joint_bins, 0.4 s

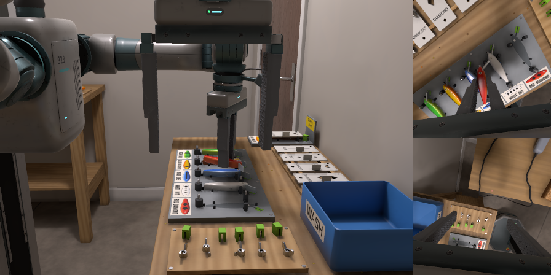R joints 137 74 -113 113 -70 106 -55, 448 -467 216, 0 0 -100, -100 -7 1, 128. L joints 89 4 -83 100 91 -97 69, 503 -96 55, -1 1 -100, -45 -89 0, 23. Torso joints 620. Base. Camera 427 -909 350, 4 96 -28, 100 -4 0

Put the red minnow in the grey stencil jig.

127 129 127 129 127 127 128 255 130 87 124 76 125 132 175 32 131 128 128 128
